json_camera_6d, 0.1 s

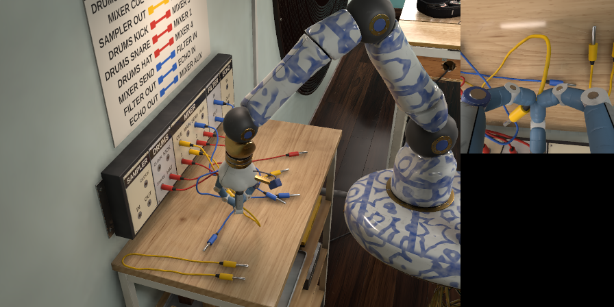R 14 123 1219, -3 73 68, -81 38 -44, 0, tips 0 -11 133, 7 4 132, -4 3 133. Base. Camera 896, -5 -83 -56
{"arm": {"position": [0.014, 0.123, 1.219], "rotation": [0.583, 0.570, -0.579, -0.812, 0.381, -0.442], "gripper": 0.000, "thumb": [0.000, -0.011, 0.133], "index": [0.007, 0.004, 0.132], "middle": [-0.004, 0.003, 0.133]}, "base": [0.000, 0.000, 0.000]}

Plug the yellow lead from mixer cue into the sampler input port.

{"arm": {"position": [-0.026, 0.144, 1.196], "rotation": [0.772, 0.482, -0.415, -0.628, 0.477, -0.615], "gripper": 0.000, "thumb": [0.000, -0.004, 0.128], "index": [-0.001, -0.001, 0.126], "middle": [0.005, -0.003, 0.125]}, "base": [0.000, 0.000, 0.000]}
